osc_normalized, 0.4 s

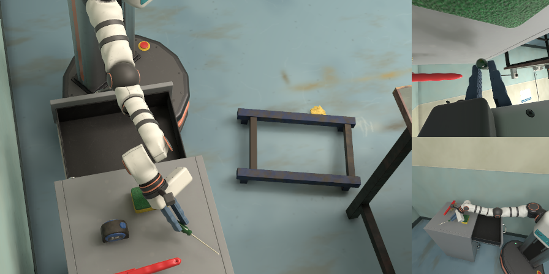R 661 -488 188, 77 -8 -63, -1 99 -13, 16. Camera 1008 -1023 1834, -25 42 -87, 75 65 10

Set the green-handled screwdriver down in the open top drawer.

[-0.002, 0.000, 0.193, 0.000, 0.000, 0.000, 1.00]
